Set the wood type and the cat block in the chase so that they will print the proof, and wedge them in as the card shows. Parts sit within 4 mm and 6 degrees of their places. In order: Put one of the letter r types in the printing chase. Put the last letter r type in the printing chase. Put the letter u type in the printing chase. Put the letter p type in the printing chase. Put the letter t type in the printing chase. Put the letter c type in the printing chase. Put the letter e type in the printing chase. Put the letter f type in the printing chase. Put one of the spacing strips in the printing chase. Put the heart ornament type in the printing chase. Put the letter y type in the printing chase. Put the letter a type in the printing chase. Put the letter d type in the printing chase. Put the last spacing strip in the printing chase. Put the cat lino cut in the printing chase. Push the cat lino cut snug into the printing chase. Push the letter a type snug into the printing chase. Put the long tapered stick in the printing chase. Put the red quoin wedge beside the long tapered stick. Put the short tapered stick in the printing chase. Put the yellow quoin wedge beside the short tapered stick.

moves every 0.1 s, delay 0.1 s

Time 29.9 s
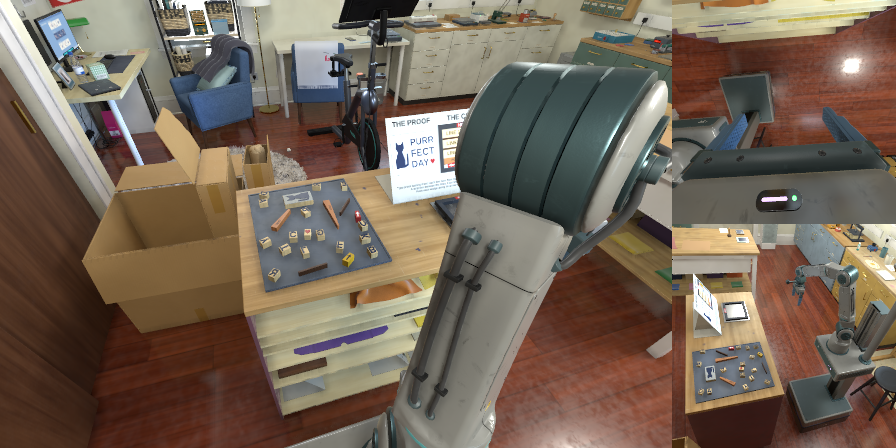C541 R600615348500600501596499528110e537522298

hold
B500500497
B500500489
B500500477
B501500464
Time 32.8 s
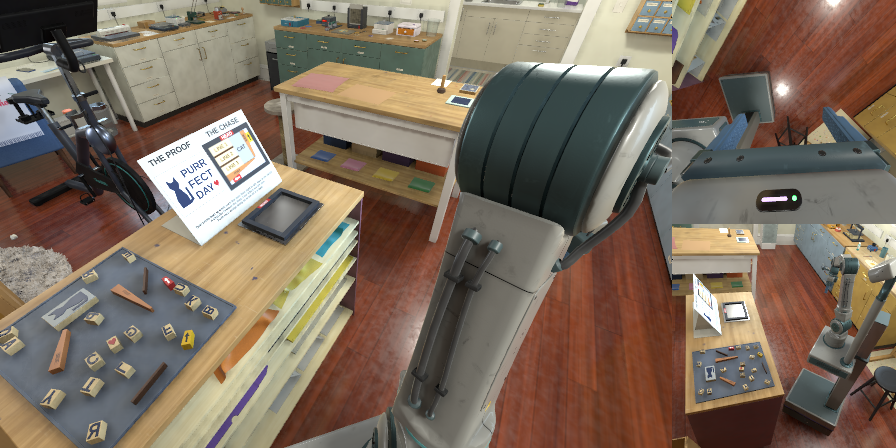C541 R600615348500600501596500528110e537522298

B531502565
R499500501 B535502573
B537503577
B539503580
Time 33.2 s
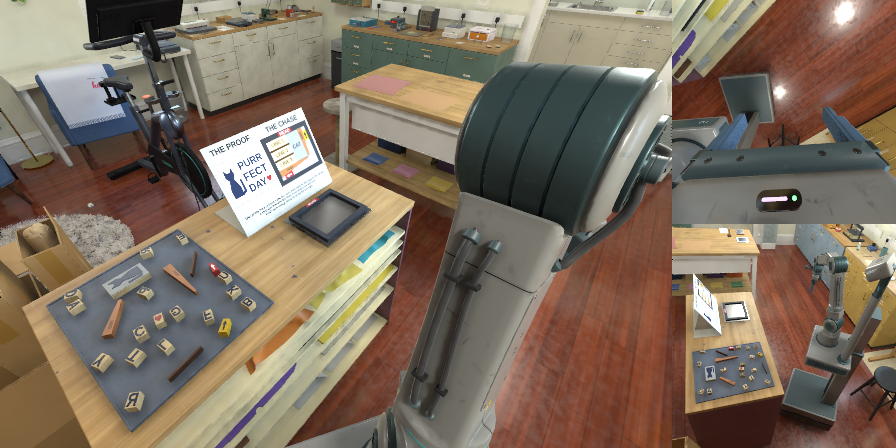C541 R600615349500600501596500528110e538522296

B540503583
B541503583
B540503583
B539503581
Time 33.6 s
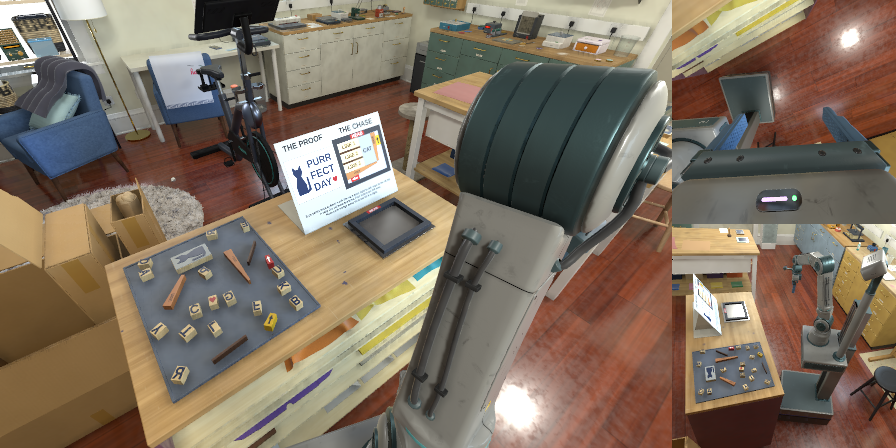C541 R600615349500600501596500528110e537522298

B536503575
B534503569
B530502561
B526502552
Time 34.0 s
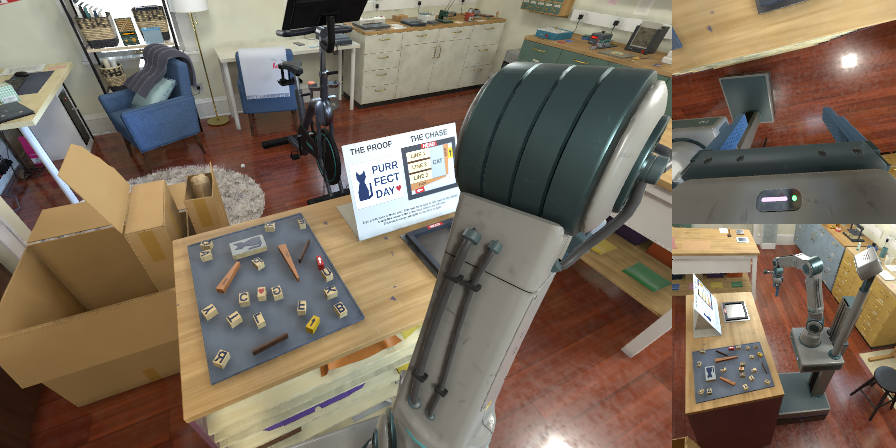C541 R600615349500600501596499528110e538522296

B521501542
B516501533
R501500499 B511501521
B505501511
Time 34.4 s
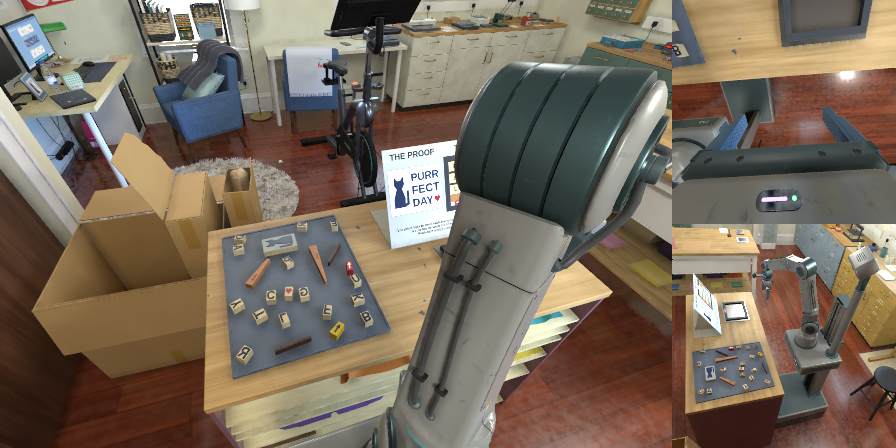C541 R600615349500600501596499528110e537522297

hold
hold
hold
R500500500
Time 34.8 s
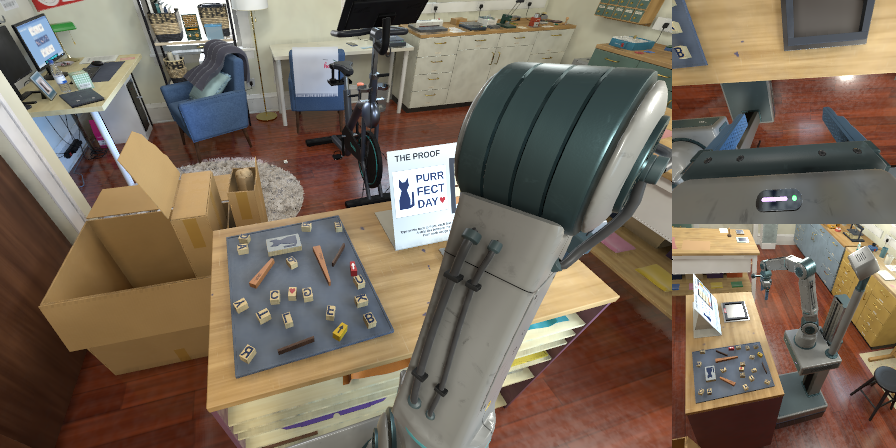C541 R600615349500600501596499528110e537522298

hold
hold
hold
R492498503500496500500 B500500500
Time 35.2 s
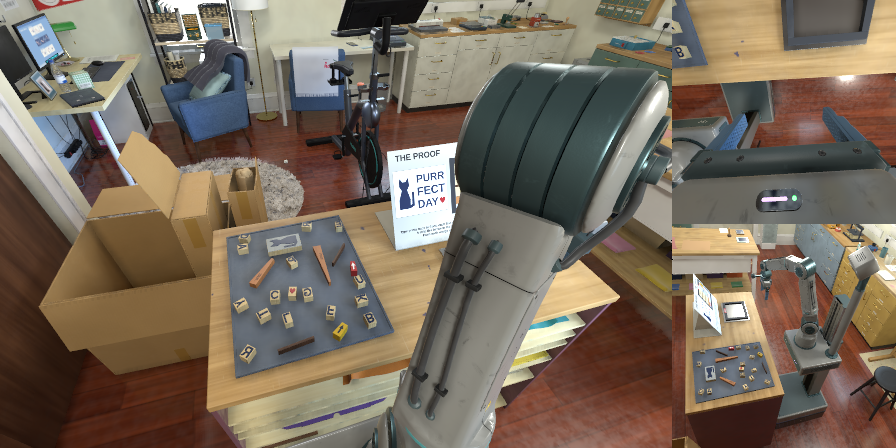C541 R600615348500600501596499528110e537522298

R483496507500490500500
R468492512500482500500
R457489516500476500500
R448487520500470500500
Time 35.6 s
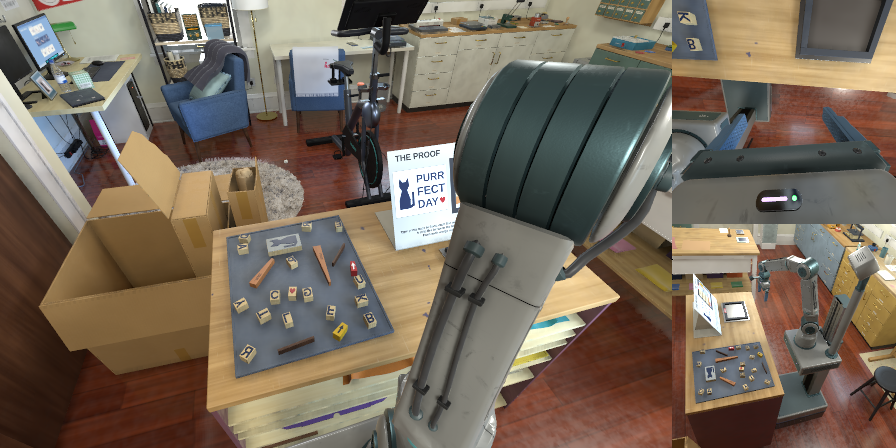C541 R591613352500600501589499545110e535521294

R444486522500468500500
R442486523500467501500
R442486523500466501500
R442486523500466500500
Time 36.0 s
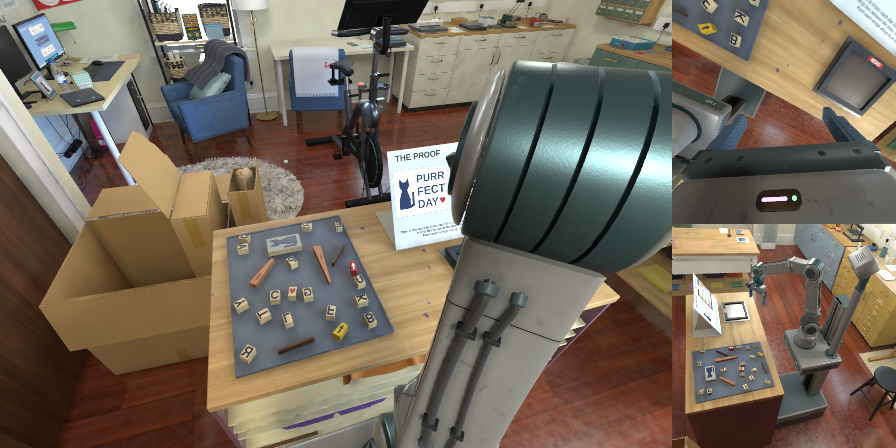C541 R568607361500600501560499580110e532520287

R441486522500466500500
R441486522499467501500
R442486523499467501500
R442486523500467501500
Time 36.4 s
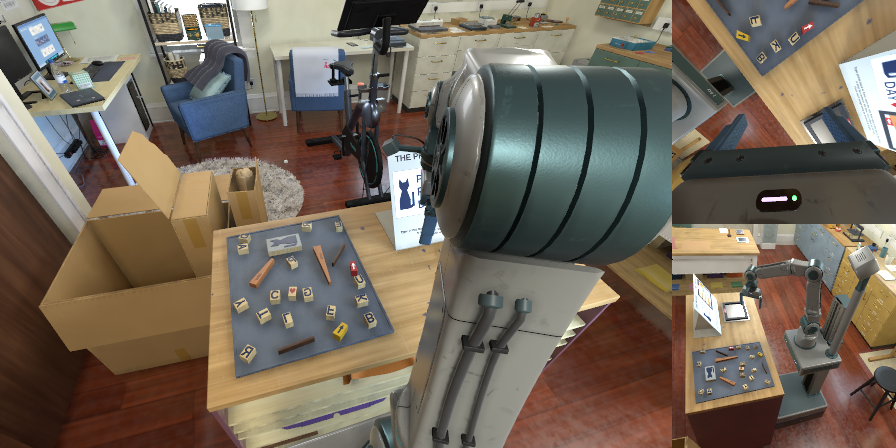C541 R544601370500600500516500599110e529519287

R442486523500467501500
R442486522500469501500
R442487523500472500500
R445487521500479500500
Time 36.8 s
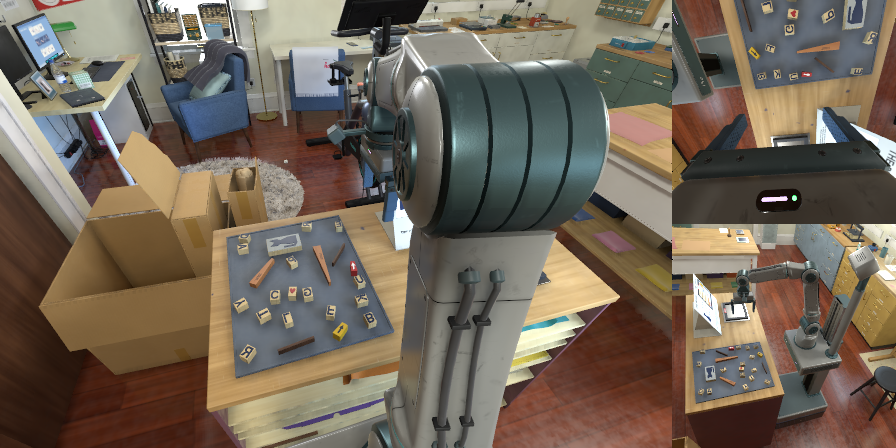C541 R520595380500600500470500596110e524521293

R451488519500486501500
R464491514500493501500
R476495509
R489497505
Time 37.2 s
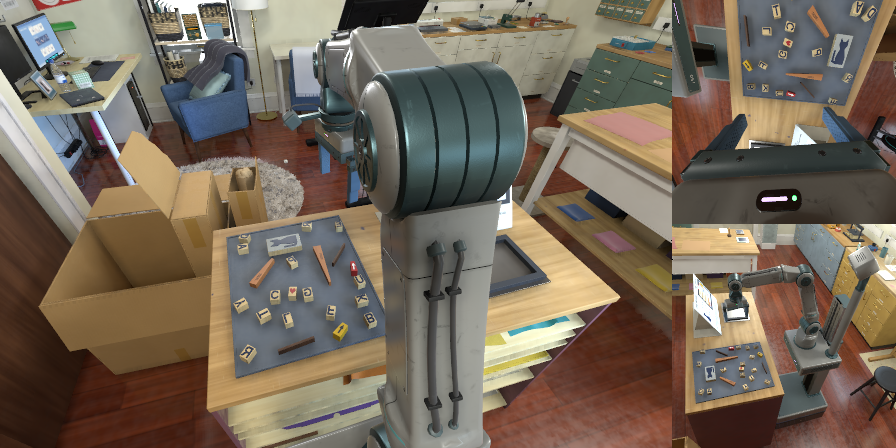C541 R503591387500600499454501589110e518523301

R496499502
hold
hold
R496506495501503500500
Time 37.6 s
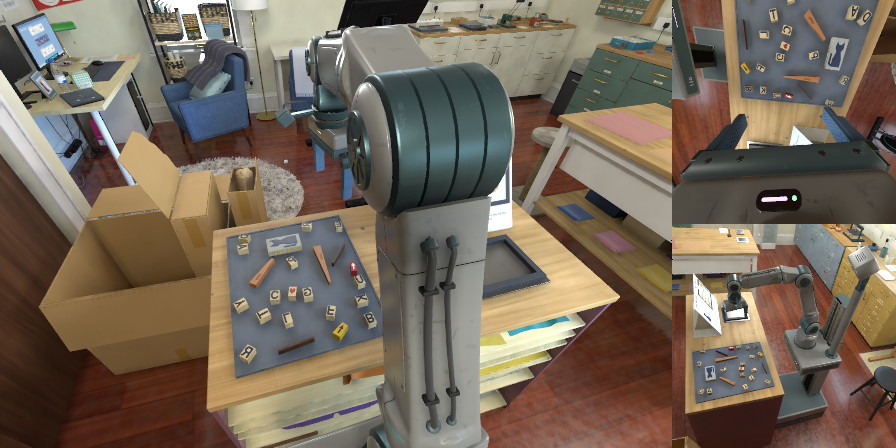C541 R500590388500600499454500589110e517524303

R491514489501506500500
R483524481500511500500
R477533475500515500478
R472541470500518499500
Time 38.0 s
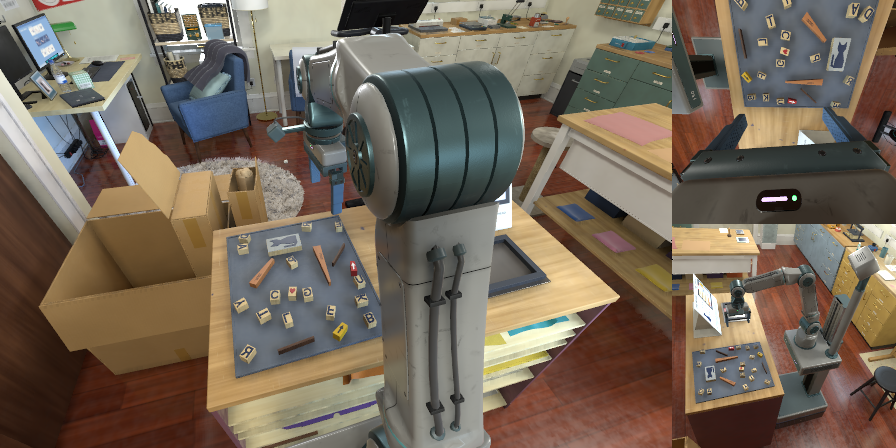C541 R497596384500600500461500592110e517523300

R470545466500519499464
R468546465500520500500
R468546466500521500478
R468546466500521500500
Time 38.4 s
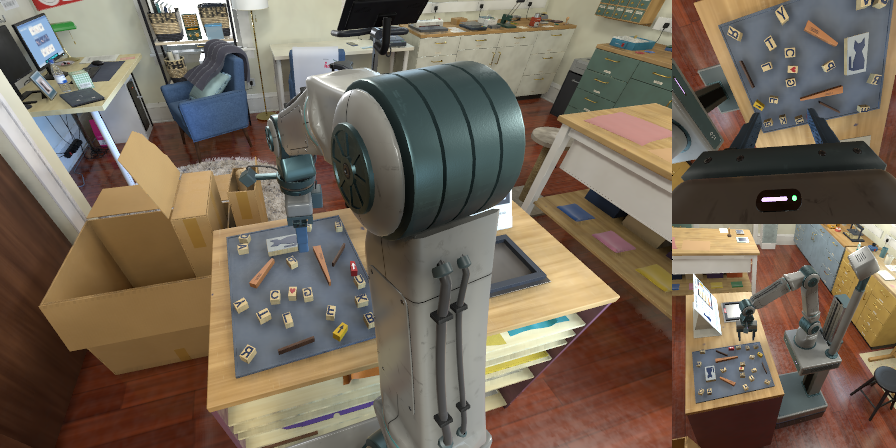C541 R483616369500600500491500600052e515522296

R469546465500520500500
R469546465500520500500
R468546465500520500500
R468546466500519500500e471509505
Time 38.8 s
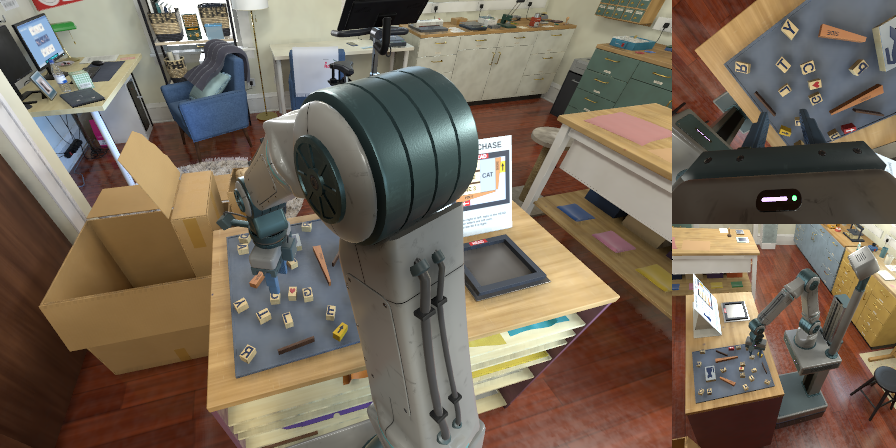C541 R471633357500600500516500599044e509523297

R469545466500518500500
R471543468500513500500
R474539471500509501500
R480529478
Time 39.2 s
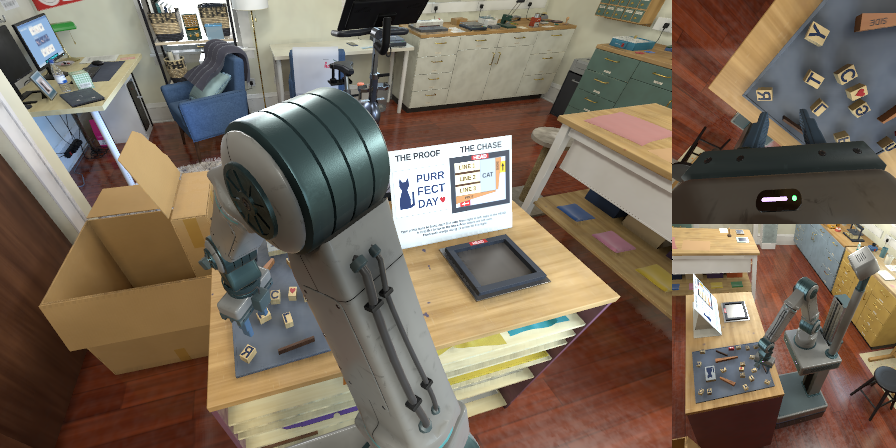C541 R457654342501600500541500591044e496528299

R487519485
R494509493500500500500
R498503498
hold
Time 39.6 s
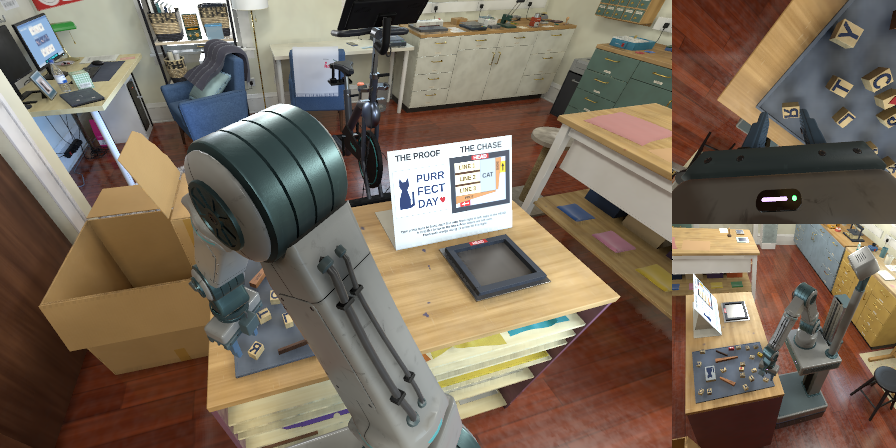C541 R452661337500600500543500590044e489531300

hold
hold
R506502503500499500500
R513505506500498500500
R518507508500498500500
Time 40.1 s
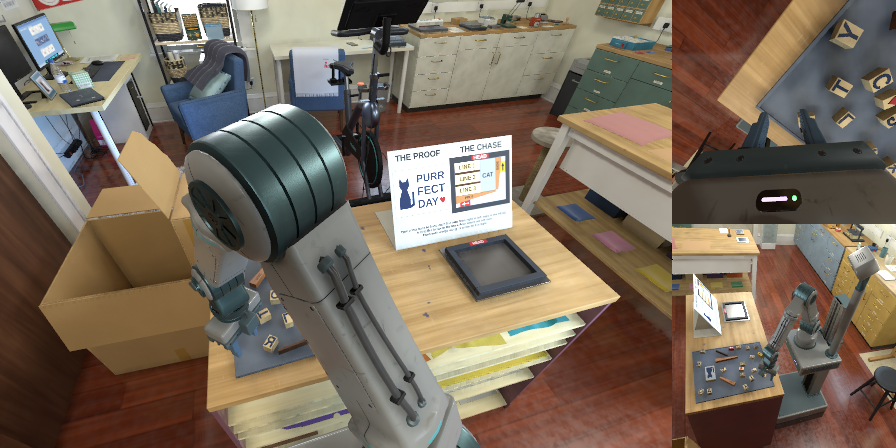C541 R453661337500600500543500590044e489531301

R518507509500498500500
R515506507500498500500
R511505505500498500500
R506506503
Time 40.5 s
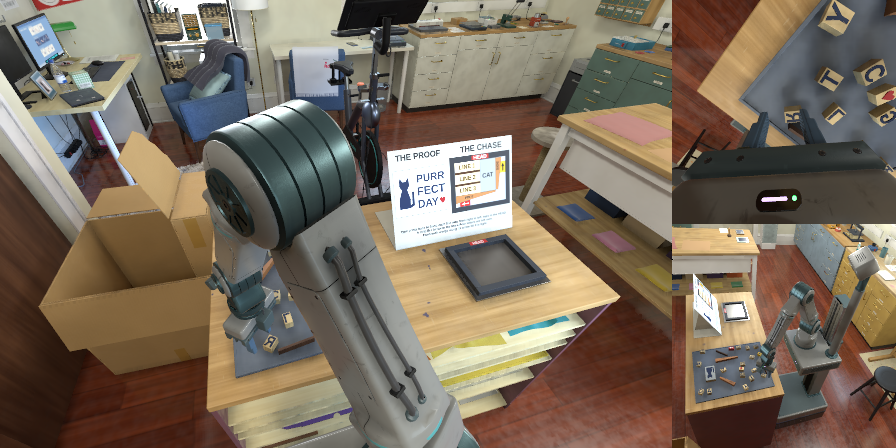C541 R460664340500600500540500592044e491532304

R502508501
R500511500
R500513500
R500510500
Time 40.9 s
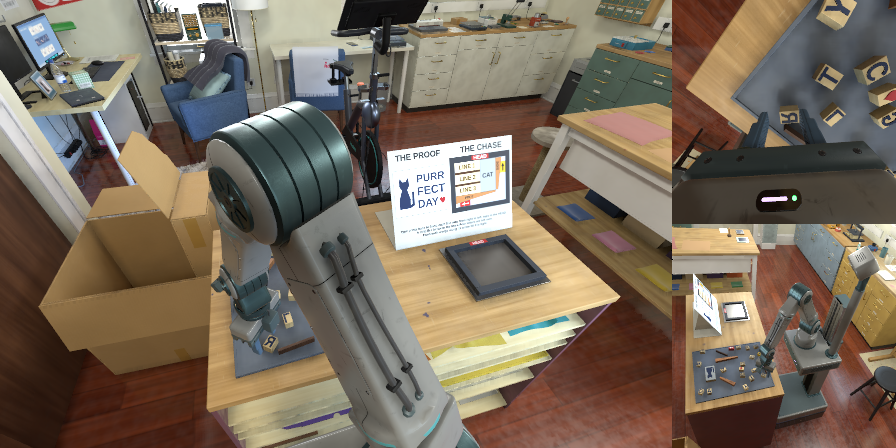C541 R461667341500600500539500592044e490533307

R500505500500500500460
R500503499500500500460
R500504499499500500473
hold
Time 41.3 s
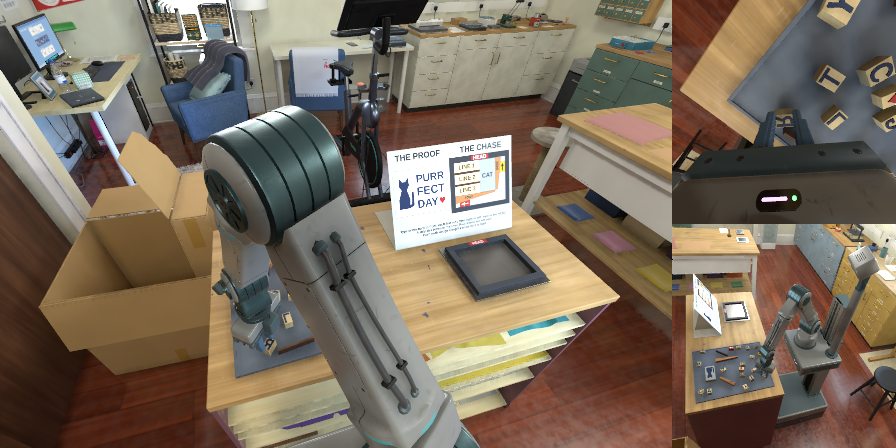C541 R461669341500600501539499592024e488534308

R500503499
R500499499500500500500
R500493499
R500483499
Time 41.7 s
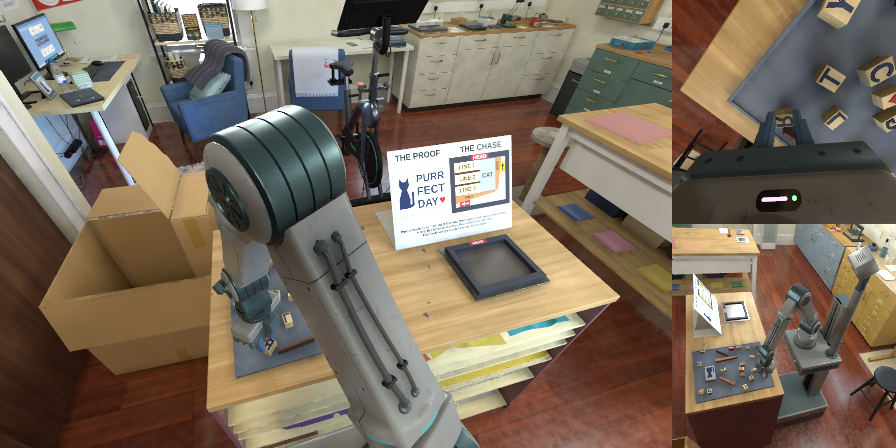C541 R461669341500600500539500592024e489534308

R501476500
R507477504500499500500
R517482509500497500500
R531487516500495500500
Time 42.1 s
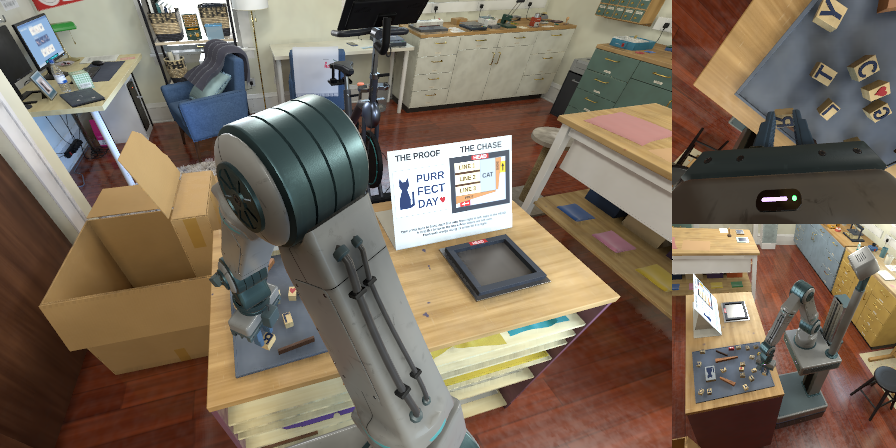C541 R462661341500600500539500592024e494530304

R543490521500493500500
R552495526499492500500
R556498528499491500500
R558500529500491500500
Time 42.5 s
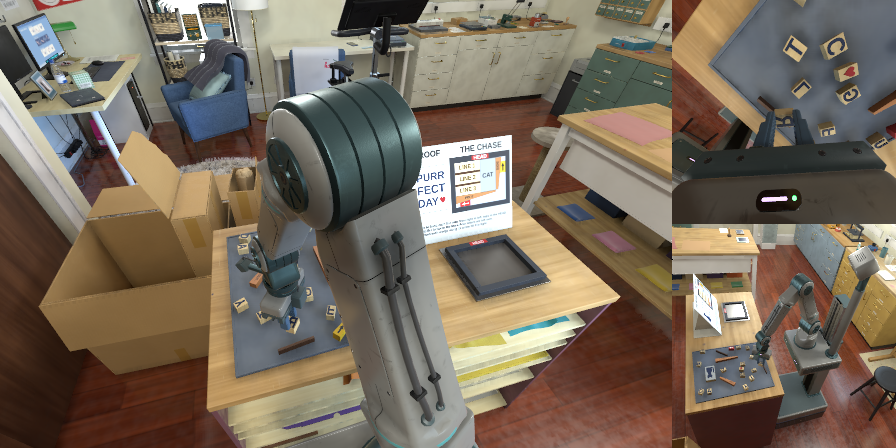C541 R478657349500600500530500595024e504527305

R559500529501491500500
R559500529500491500500e521502514
R559500529500491500500
R558500529500491500500
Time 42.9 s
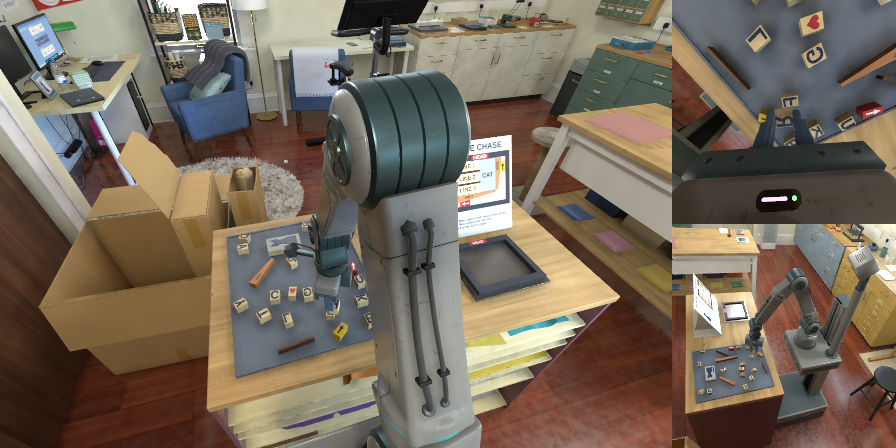C541 R502657361500600500518500598024e514528311

R558500529501490499500
R558501529500490499500
R558501529500491500500
R559500529500491500500
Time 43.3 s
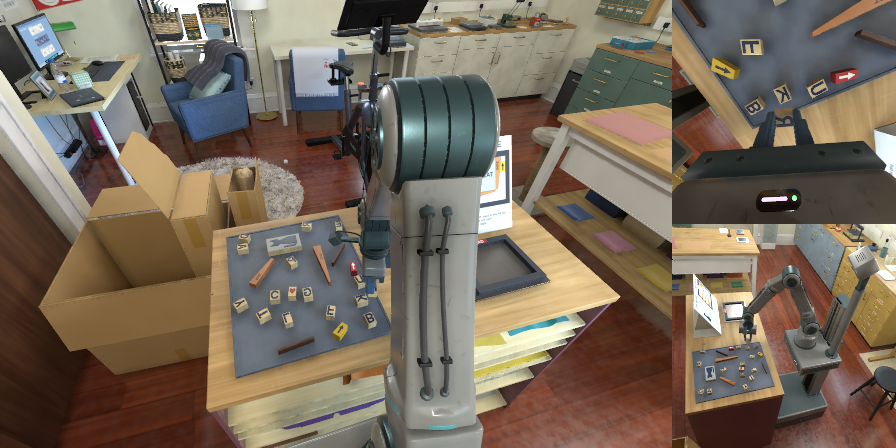C541 R526657373500600500504500600024e524530318

R559500529501491500500
R558500529501491500500
R558500529501491500500
R558500529500491500500e528518519
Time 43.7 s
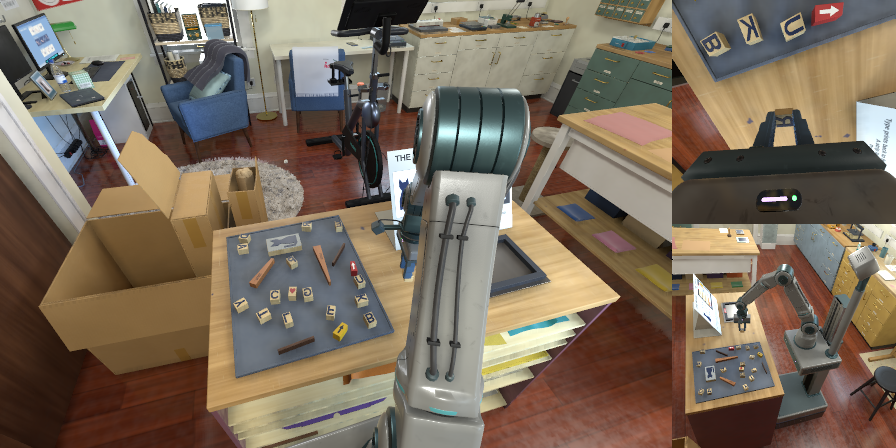C541 R551657384500600500491500600024e537535326

R558501529500491500500e528521519
R558502529501491500500e530523519
R558502529501492500500
R554502527501494500500
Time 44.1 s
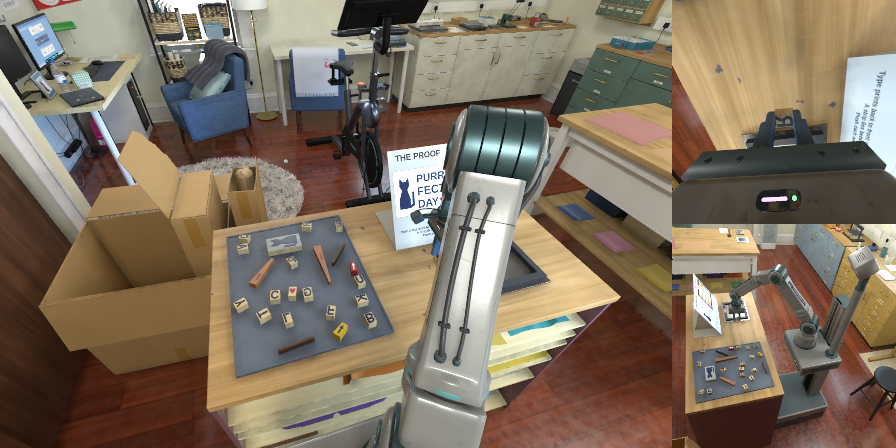C541 R575657396500600500478500598024e549544333

R548504524
R536504518500498499500
R525504512
R512502507
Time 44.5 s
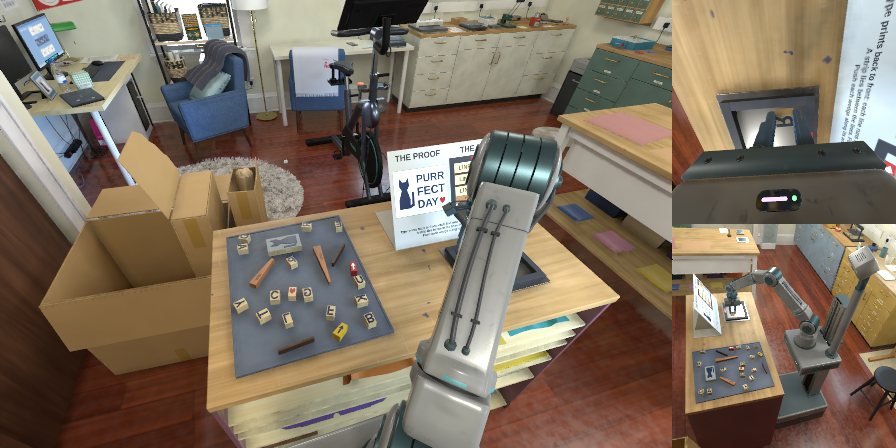C541 R595658406500600499472500596024e560555340

hold
hold
hold
R495505507
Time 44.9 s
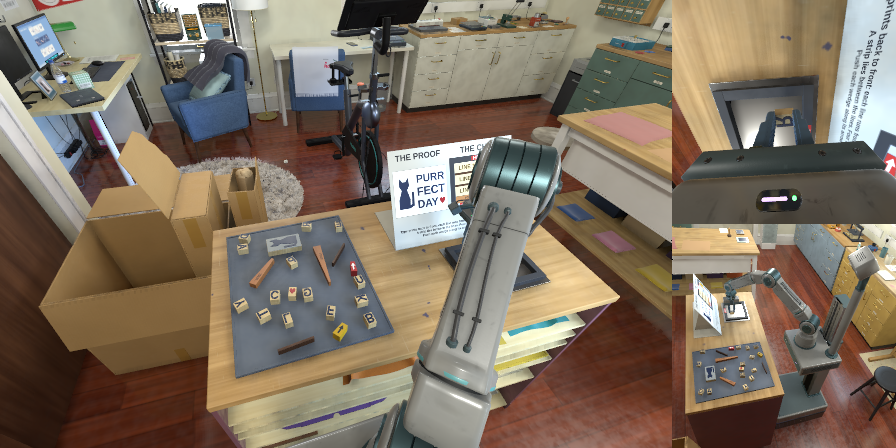C541 R598659408500600500472500596024e562557341

R492511513
R493515512
R497515505501500500500
R499513501
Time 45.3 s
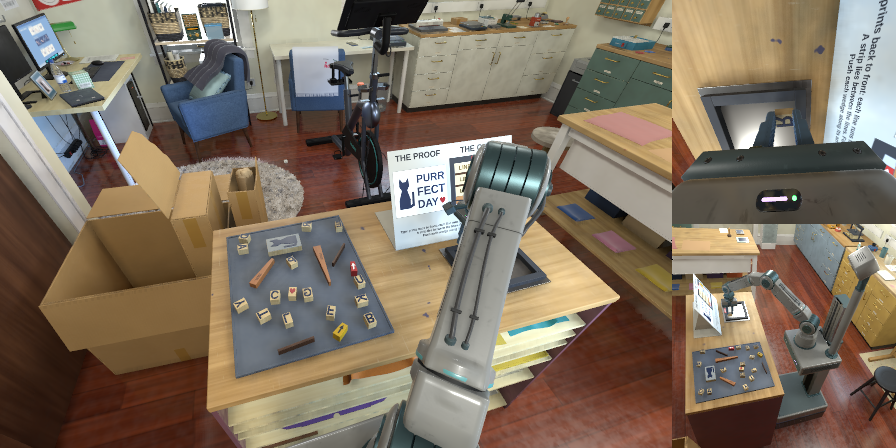C541 R596662411500600499472501596024e561560344

R498511500
R497509501
R497506501
R498503500
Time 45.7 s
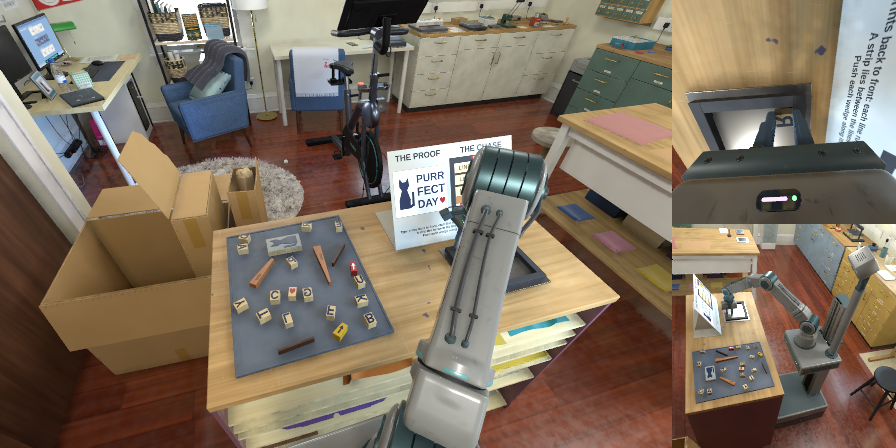C541 R595667412500600500472500596024e562563345

R499502501500500500510
R499502501500500501509
hold
R501500500500500500500
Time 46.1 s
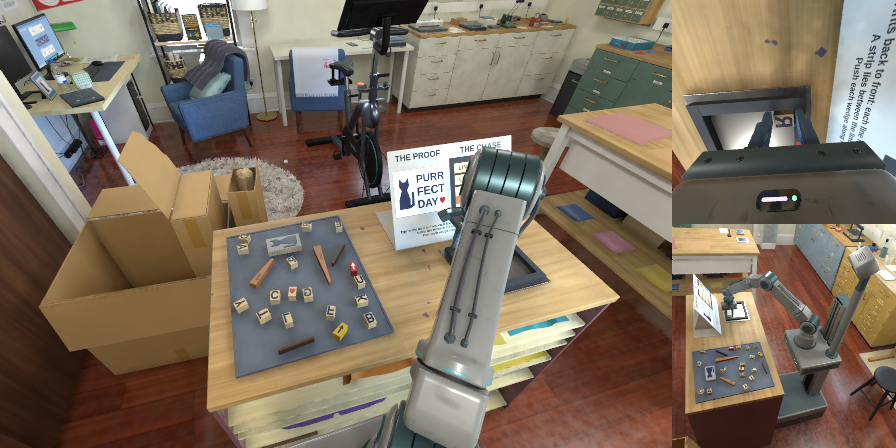C541 R594669412500600500472500596033e562563346

R500498499
R500493500
R499486500
R491480498500504500500
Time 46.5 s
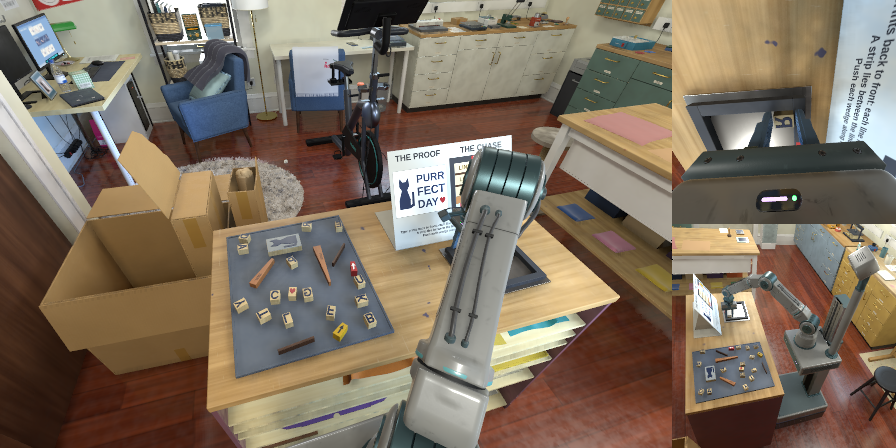C541 R594668412500600500472500596033e562563345

R480479495500510500500
R463481493500517500500
R449485491499523500504
R439491489499529500500e456477494
